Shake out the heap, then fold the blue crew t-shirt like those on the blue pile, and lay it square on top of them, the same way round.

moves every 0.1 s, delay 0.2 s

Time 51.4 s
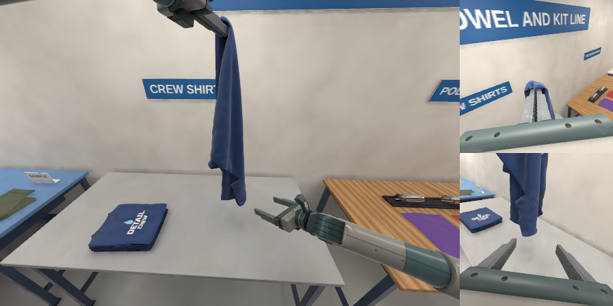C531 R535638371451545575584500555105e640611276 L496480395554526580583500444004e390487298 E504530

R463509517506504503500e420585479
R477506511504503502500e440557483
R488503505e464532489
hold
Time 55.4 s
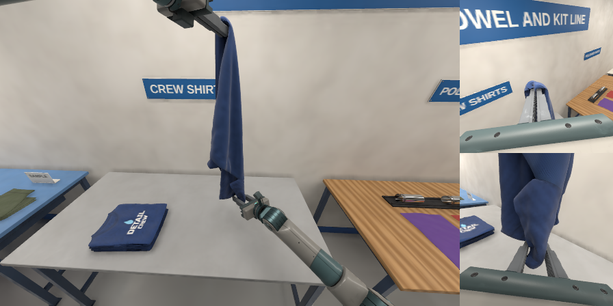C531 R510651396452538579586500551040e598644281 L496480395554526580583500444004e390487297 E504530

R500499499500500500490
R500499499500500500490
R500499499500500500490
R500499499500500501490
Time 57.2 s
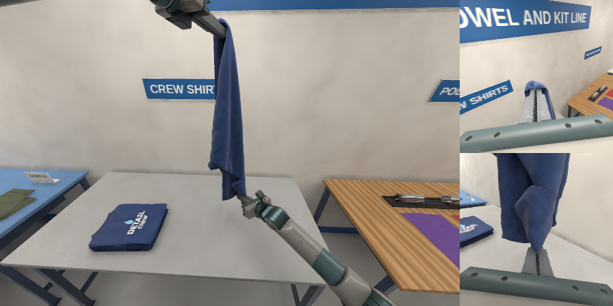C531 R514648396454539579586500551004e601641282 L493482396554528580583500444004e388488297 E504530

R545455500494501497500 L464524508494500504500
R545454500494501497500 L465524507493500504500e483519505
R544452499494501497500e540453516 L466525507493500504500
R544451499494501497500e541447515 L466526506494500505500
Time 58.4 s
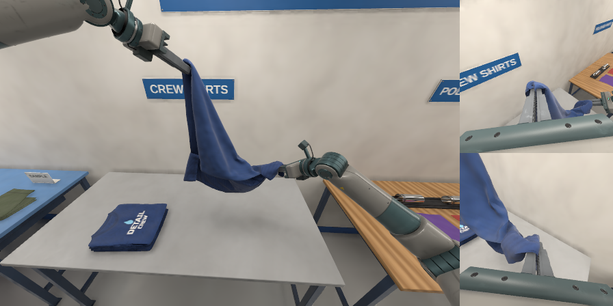C531 R554602396462558572589501546004e635599292 L461508403548550572583500444004e372503297 E504530

R534443496496501498500 L475530499494500504500
R532443495496501498500 L476530499494500504500
R532442496496501498500e503464510 L476531499494500504500
R530441495496501498500e501463511 L477530498494500504500e493514504
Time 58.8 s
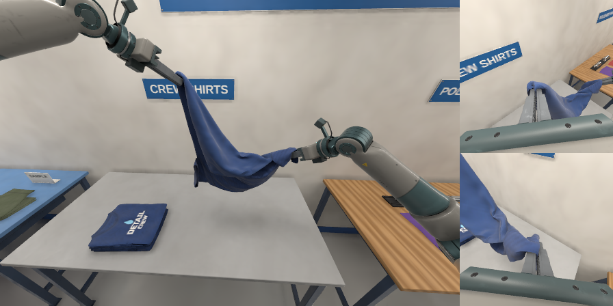C531 R567582395464562570589501545004e639586294 L452519403546557568583500444004e369507296 E504530

R529441496495501498500 L478531498494500504500
R527441496496501498500 L479531499494500504500
R526440496496501498500 L480532499494500504500
R525440496496501498500 L481531498494500504500
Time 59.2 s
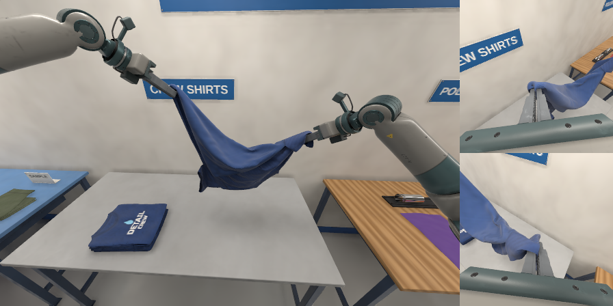C531 R575566394466566567589501545004e640574297 L446528403543563564583500444004e366511296 E504530

R524441496496501498500 L482531498494500504500
R520449496497501498500 L485527498495500504500
R515460496498501498500 L489521498
R509475497 L494512498498500502500
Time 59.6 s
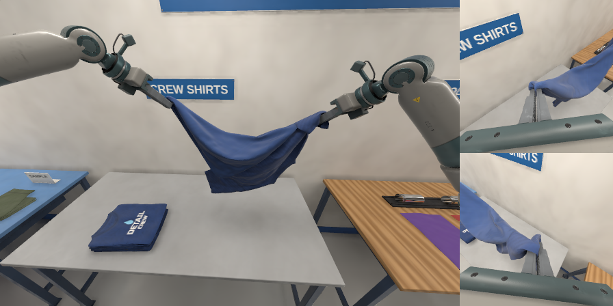C531 R582548394468570564590501544004e638560300 L440538404540569560583500444004e364514296 E504530

hold
hold
hold
hold
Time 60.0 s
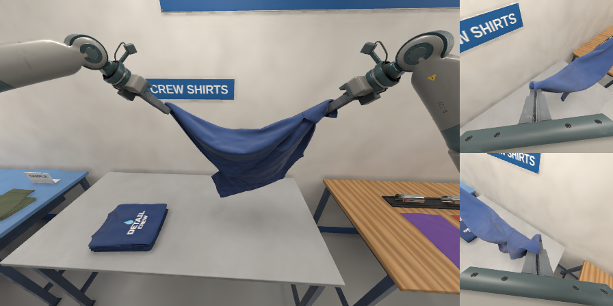C531 R585542393469571564590500544004e638556301 L438542403539571559583500444004e364515296 E504530

hold
hold
hold
L500499500
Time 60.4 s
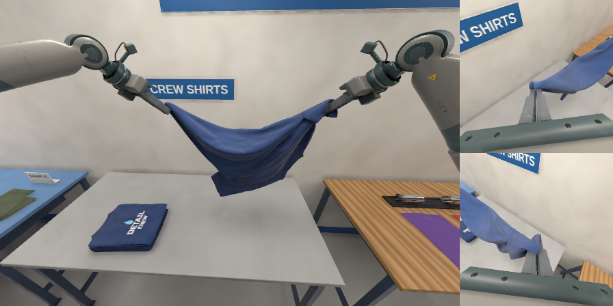C531 R585542393469571564590500544004e637556301 L438542403539571559583500444004e364515296 E504530

hold
hold
hold
hold
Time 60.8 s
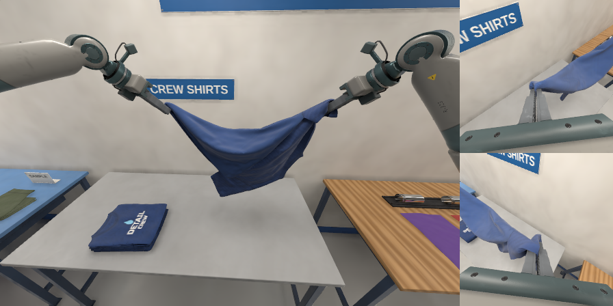C531 R585542393469571564590500544004e637556301 L438542404539571559583500444004e364515296 E504530

hold
hold
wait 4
R500501488498503500500 L499501488
R499503477496506499500 L498503476499499500500
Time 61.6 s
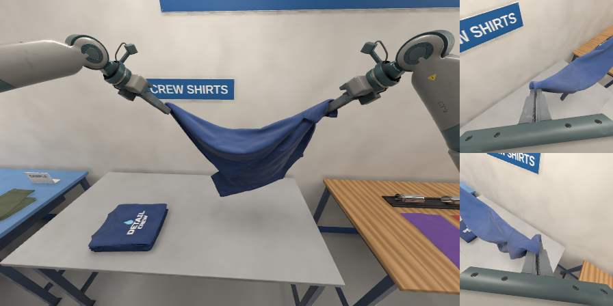C531 R585542393469571564590500544004e637556301 L438542404539571559583500444004e364515296 E504530

R499506461494510498500 L496507460497498501500e486505484
R498508448492512498500e514489484 L495508448496497502500e483505479
R499510440490514498500e518482478 L494510441495497503500
R499512438489515498500e519473474 L494511439495497503500
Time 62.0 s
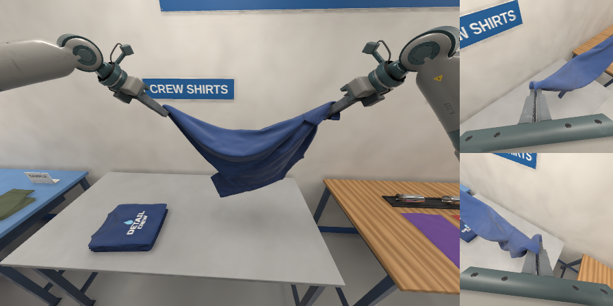C531 R584544381477575562594501534004e640555298 L437544392537573558584500446004e359516290 E504530

R499512438489515497500e518467472 L495512439494497503500
R499513440489515497500e516466472 L495513441494497503500
R499511448490513498500e511471478 L496510450495497502500
R499508459492510499500e507478484 L496508461496498502500
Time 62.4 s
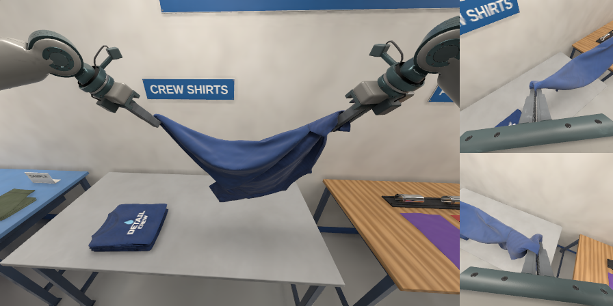C530 R584547365488581558598500519004e647545289 L436547376533576556586500449004e353517282 E504530

R500505475e503486491 L497505476
R501502487497503500500 L499503488
hold
hold
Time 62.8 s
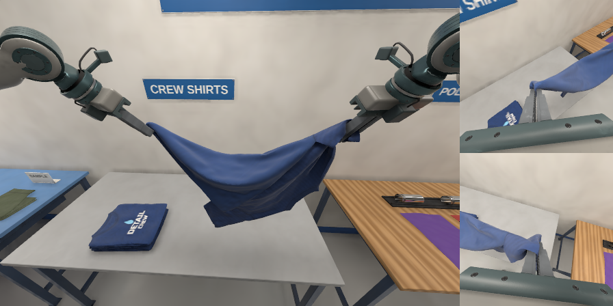C530 R584550355494585553599500511004e649540285 L434550366530579554587500451004e350519278 E504530

hold
hold
L500498497
hold
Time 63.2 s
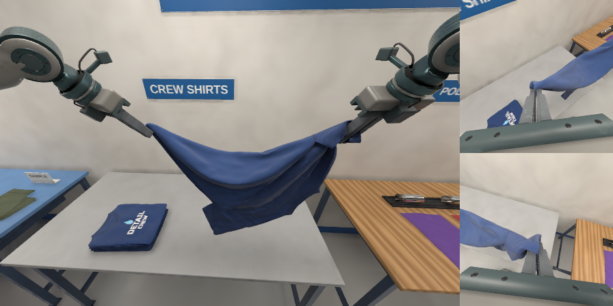C531 R584550355494585552599501510004e649539284 L435550366530579554587500451004e350519277 E504530

R500498498 L500498497
R500499498
hold
hold
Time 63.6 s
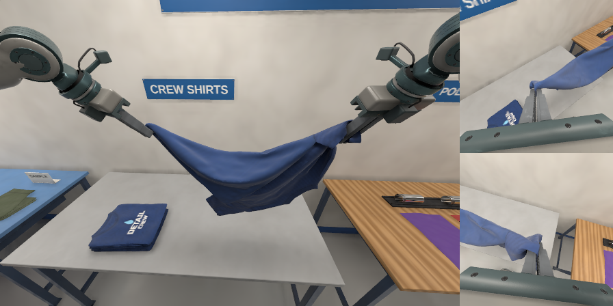C531 R584550355494585552599500510004e649539284 L435550366530579554587500451004e350519277 E504530

hold
L500500498
R500502498e499504502 L500503498e501504502
R500508498e499509502 L500508498e501509502
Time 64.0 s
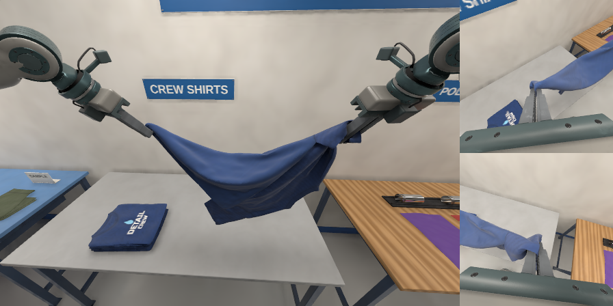C531 R584550355494585552599500510004e649539284 L435550366530579554587500451004e350519277 E504530

R500515498e499516502 L500514499e501515502
R500521499e499521501 L500520499e501520502
R500526499e500526501 L501526499e501525502
R500530499e500529500 L501530498e500528501
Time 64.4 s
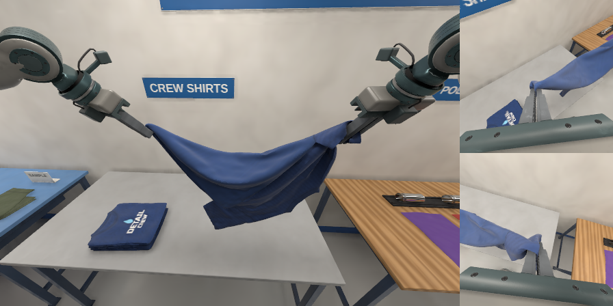C530 R584550355494585552599500510004e649540284 L434550366530579554587500451004e350519278 E504530

R500531498e500530501 L500531498e500529501
R501529498e500529501 L500529498e500528501
R501526498e499527501 L500525498e501526502
R500525498e499527501 L500525498e501526502
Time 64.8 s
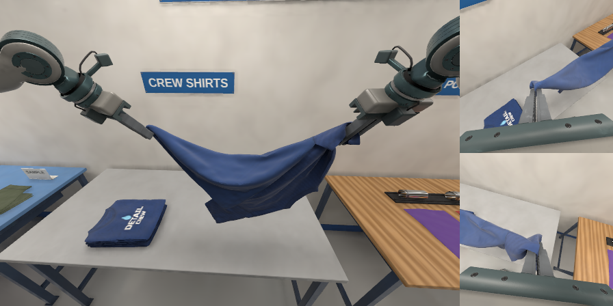C531 R584552355494585552599500510004e649540284 L435551366530579554587500451004e350519277 E504530

R500524498e499526502 L500524499e501526502
R500524498e499526502 L500524499e501526502
R500524498e499526502 L500524499e501525502
R500524499e499526502 L500524498e501525501
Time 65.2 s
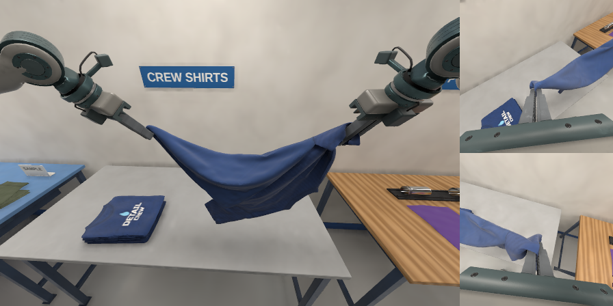C531 R584551355494585552599500510004e649540284 L435551366530579554587500451004e350519278 E504530

R500526499e499527501 L500526498e501526501
R500527499e499528501 L500527498e501528501
R500529498e499530501 L500528499e501529502
R501527498e499529502 L500527499e501529502
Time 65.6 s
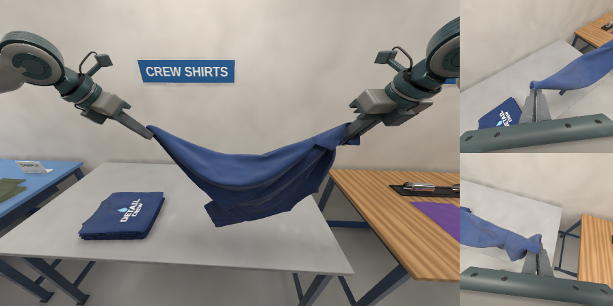C531 R584551355494585552599500510004e649540284 L435551366530579554587500451004e350519277 E504530

R501527498e499529502 L500527499e501528502
R501526499e499528502 L500527498e501527502
R500525498e499527502 L500525498e501526501
R500526498e499527501 L500526498e501527502
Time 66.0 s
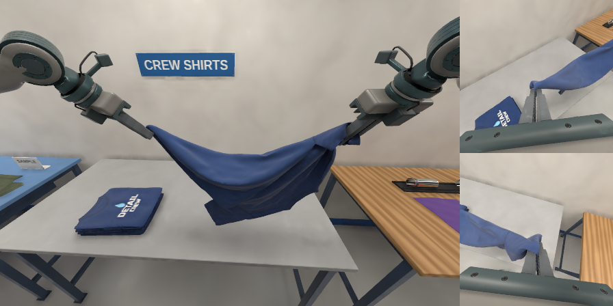C531 R584552355494585552599500510004e649540284 L435551366530579554587500451004e350519277 E504530

R500525498e499527501 L500525498e501527502
R500526499e499527501 L500525499e501527502
R500526499e499528502 L500526499e501527502
R500526499e499527502 L500525499e501526502
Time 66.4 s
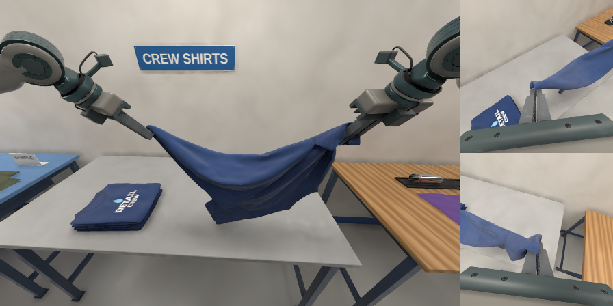C531 R584551355494585552599500510004e649540284 L435551366530579554587500451004e350519278 E504530

R500525499e499526502 L500525498e501525501
R500522498e498524502 L500521498e502524501
R500517498e498521502 L500517498e502522502
R500510498e498515502 L500510499e502516502
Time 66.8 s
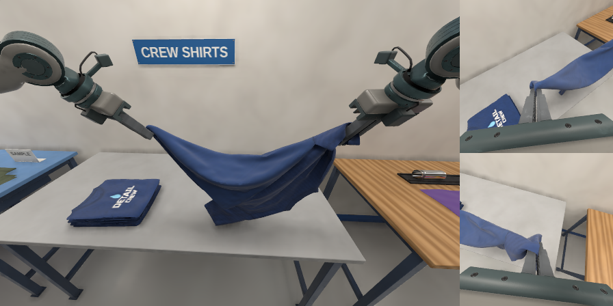C531 R584551355494585552599500510004e649540284 L435551366530579554587500451004e350519277 E504530

hold
hold
hold
hold
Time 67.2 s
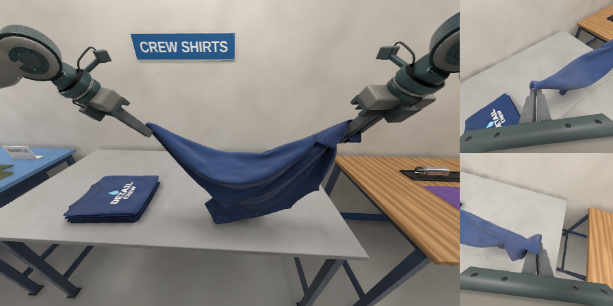C531 R584549355494585552599500510004e649539284 L435549366530579554587500451004e350519278 E504530

R502509503499501500500 L501509503
R503519507498502500500 L501519508499500500500
R505532514496503500500 L501533515499500501500
R507542519495504499500 L502543520498500501500
R508548522495505499500 L502548524498500502500
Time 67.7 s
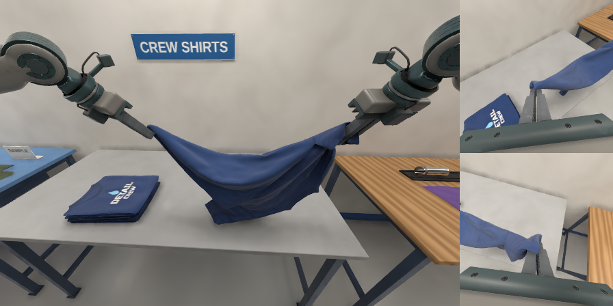C530 R584554357495586551600501509004e649541285 L435554368530579553587500451004e351520279 E504530

R508551524495505499500 L502550525e508511523
R508550525495505500500 L501548526498499501500e508512524
R508550527495505500500 L501547526498499501500e510507523
R507548528496504500500 L502544526e513501522
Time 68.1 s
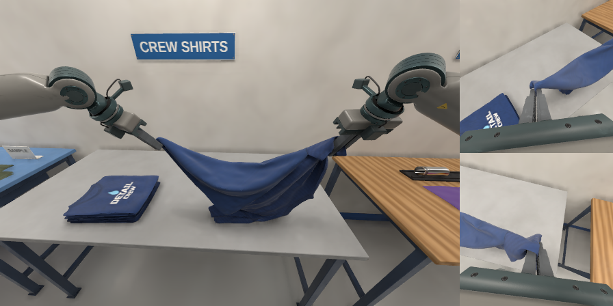C531 R587570365498589545600500504004e648548288 L435570376529581551587500451004e353523285 E504530

R507548530497504500500 L503543526e516495521
R507546532 L503540527e517494521
R507545534499503500500 L504539527e518496523
R507544535499503500500 L504537527e520495525
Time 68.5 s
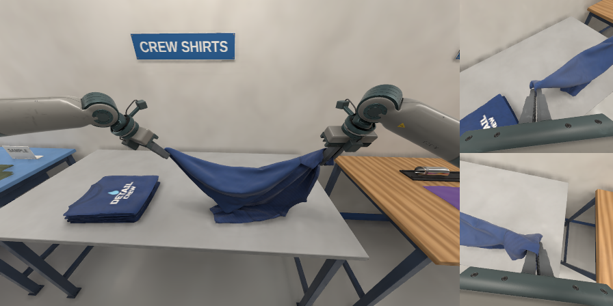C531 R589588376500591541600500500004e646555291 L436586386528582550587500452004e357522292 E504530

R507544535499503500500 L505537527e521497526
R506544536499503499500 L505535527e523498527
R506544536499503499500 L505535526e525497527
R505544536499503500500 L505533526e525501528
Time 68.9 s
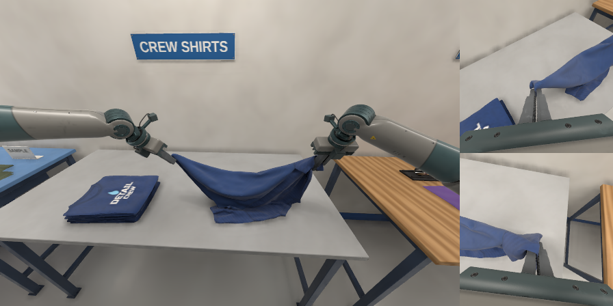C531 R591601386501592539600500497004e642561296 L438597394528582550587500451004e363521299 E504530

R505543536500503500500 L505532526
R505544535500503500500 L505530526
R504544535500502500500 L505529526
R503545534 L505528526
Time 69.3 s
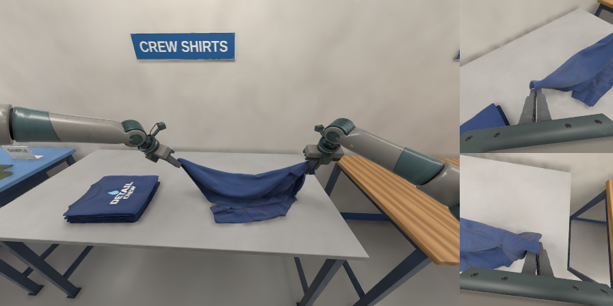C531 R593617399502593537600500493004e636567302 L439609404528582550587500452004e370522307 E504530

R502545534499501500500 L505528526
R502546533 L506527525
R502546533 L506526525
R503546532500500500500 L506525525e528511525
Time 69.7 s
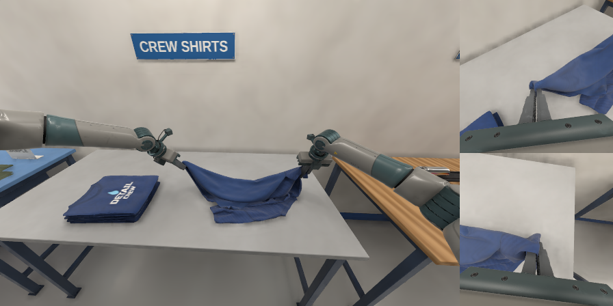C531 R594630409502593535600500493004e629573308 L441617412528582550587499452004e376527315 E504530

R503544531500500500500 L506523524e534503525
R502538526 L505519520e535496522
R501529520 L504513515e530497518
R501517512 L502507509
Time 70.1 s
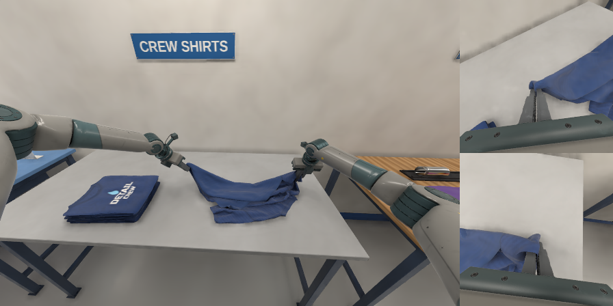C531 R595645419502594534600500493004e619579314 L443625420528582550587499451004e385529322 E504530

R500507505500500499500
hold
hold
hold
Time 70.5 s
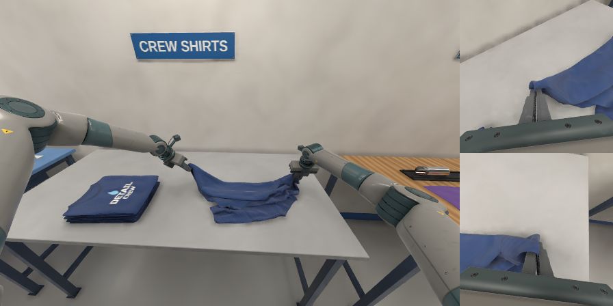C531 R595650422503594534600500493004e615581316 L444627422528582550588500452004e389527324 E504530

hold
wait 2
R500499500 L500499499
hold
hold
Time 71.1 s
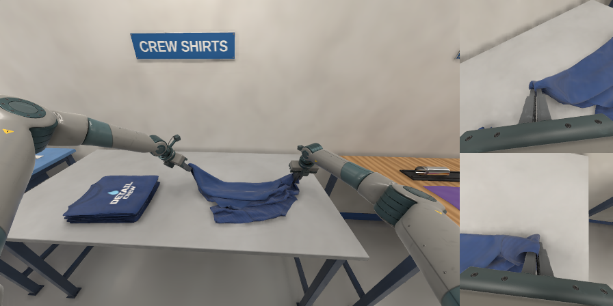C531 R595650423503594534600499493004e614581317 L444627422528582550588500452004e389527324 E504530

hold
L501499499
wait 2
E499502
E495517
E489541
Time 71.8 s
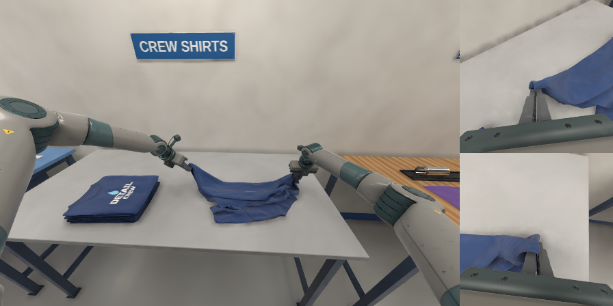C531 R595650423503594534600500493004e614581317 L444628423528582550588500452004e389528324 E504530

E484560
E484559
hold
hold
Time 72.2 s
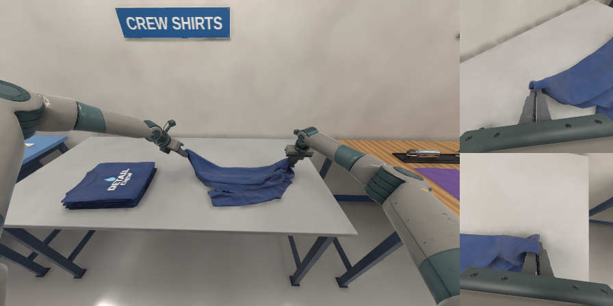C540 R586646428501594534600500497004e610577323 L435624421526582551590500456004e385524320 E502539

hold
hold
hold
hold
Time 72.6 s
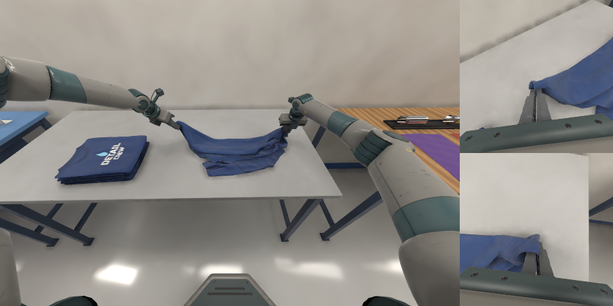C546 R580644432500594534600500500004e607575327 L430622420524582552591500458004e383522318 E500545

hold
R500498499500500500540
R500498499500500500540
R500498499500500500540
R500499499500500500518
hold
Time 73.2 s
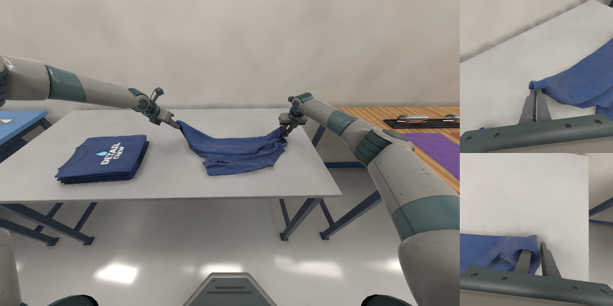C546 R580644432500594534600500500047e607575327 L430622420524582552591500458004e383522318 E500545

hold
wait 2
R500497498
R503489498
R506479497499500501500
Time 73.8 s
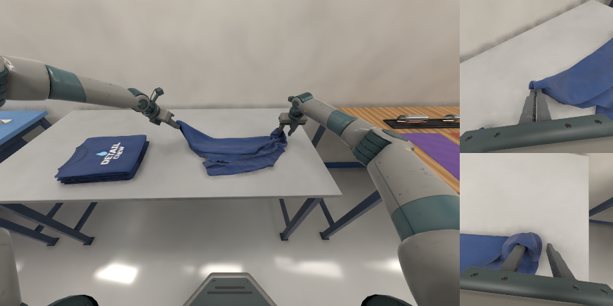C546 R580644432500594534600500500055e607575327 L430622420524582552591500458004e383522318 E500545

R509464495498501501500
R509453492497500501500
R506446487496500500500
R502445482494500500500
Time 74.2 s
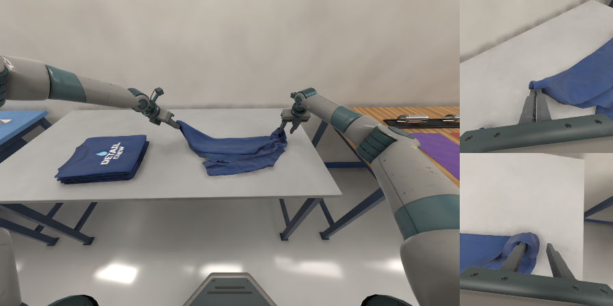C546 R582635431500595533600500500055e609570327 L430622420524582552591500458004e383522318 E500545

R495447476493500500500
R489449471492500500500
R484454465492500500500
R481459463492500500500
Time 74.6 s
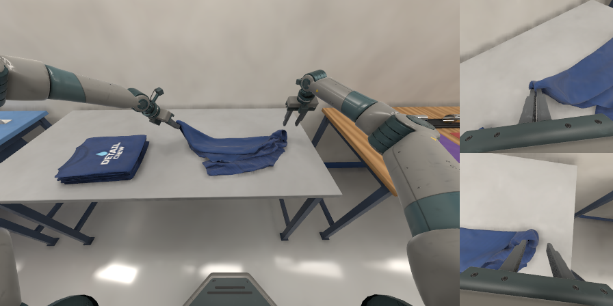C546 R582618425500596526600500500055e612561327 L430622420524582552591500458004e383522318 E500545

R481467466493500500500
R484476472
R489486482496500500500
hold
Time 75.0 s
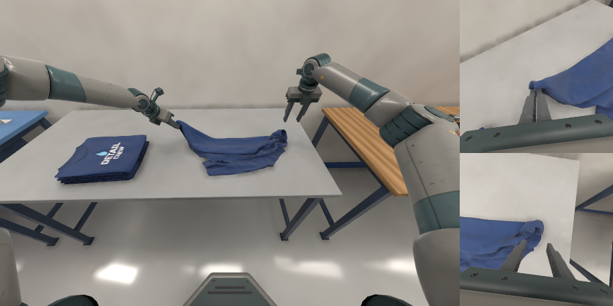C546 R576607414500598520600500500055e615556326 L430622420524582552591500458004e383522318 E500545

hold
hold
hold
hold
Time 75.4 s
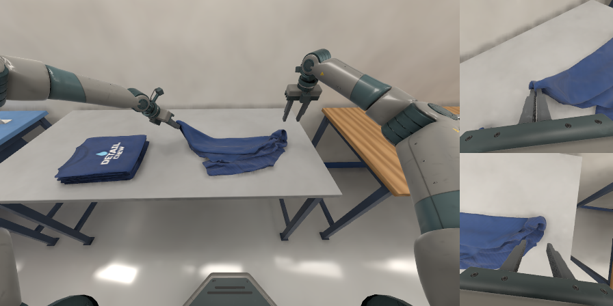C546 R575606412500598517600500500055e614555326 L430622420524582552591500458004e383522318 E500545

R498499499500501501500
R495500499501502502500
R491502500501503504500
R487503500501504506500
R482505501501505508500
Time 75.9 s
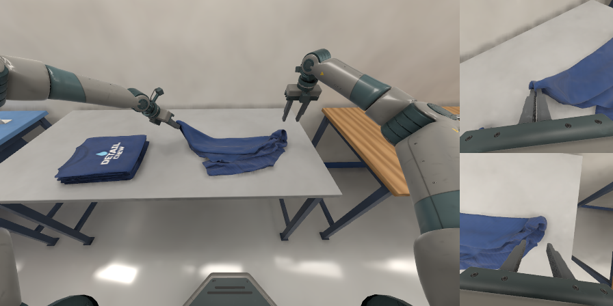C546 R574606412499598518600502498055e614556326 L430622420524582552591500458004e383522318 E500545

R477506502501507510500e496507501
R472506502501508512500e496505502
R467506502501510515500e496505503
R463506502500511517500e496508502
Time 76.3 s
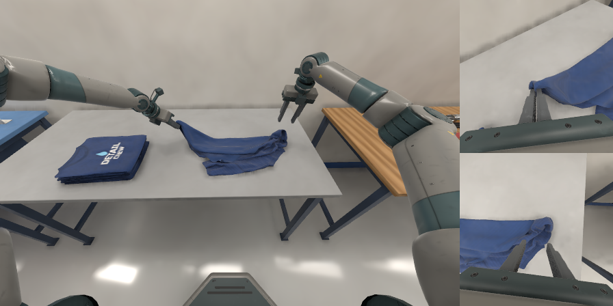C546 R567608413490598519599512491055e614558326 L430622420524582552591500458004e383522318 E500545

R459505502500513519500e496511502
R455504502499515521500e495514502
R452503501497517523500e494514503
R449501501495518525500e494514502
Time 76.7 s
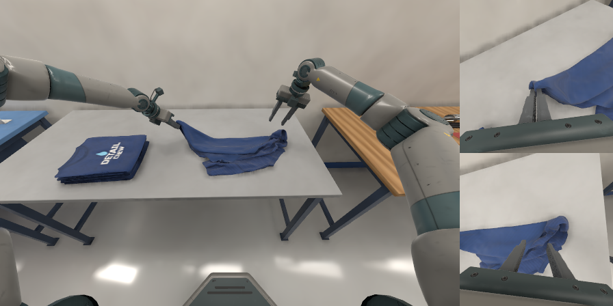C546 R553610414472593522591533476055e614560326 L430622420524582552591500458004e383522318 E500545

R446498501494520527500e495515501
R445495500492521529500e496517500
R444491500489523532500e496518500
R444487500486524534500e496519499
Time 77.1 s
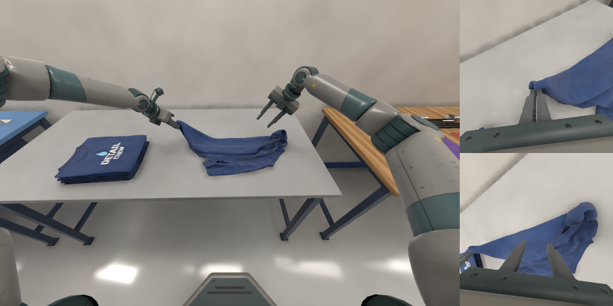C546 R538611415453585524574552457055e613564326 L430622420524582552591500458004e383522318 E500545

R445484500483525535500e495520499
R447480501481526537500e495520500
R451477502478526538500e495521499
R455474504474527540500e495522498
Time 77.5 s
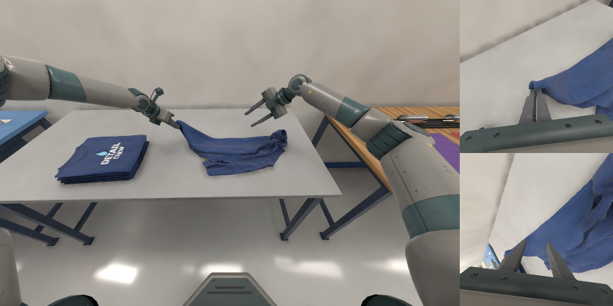C546 R520606415431568526536563431055e612570326 L430622420524582552591500458004e383522318 E500545

R460472506471527541500e494523498
R466470509468527543500e494524498
R472470511465526544500e494525497
R479470514463526545500e494524497
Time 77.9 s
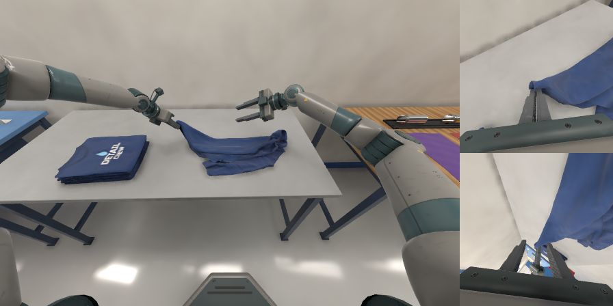C546 R506598417416542533487543411055e611576325 L430622420524582552591500458004e383522318 E500545

R487473517460525546500
R495476520458525547500
R502482522456524549500
R509488525455523550500
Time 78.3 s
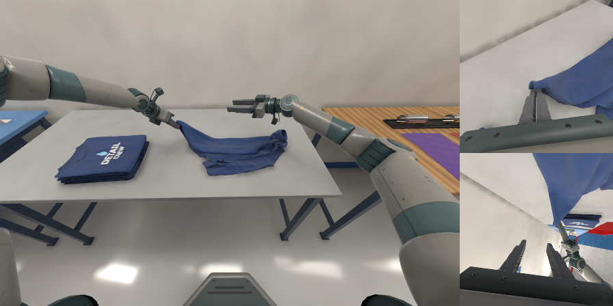C546 R500589423412515546452487413055e611582323 L430622420524582552591500458004e383522318 E500545

R516495527454523551500
R522503527453523552500
R526511527453523553500
R529519526452523554500e490525494
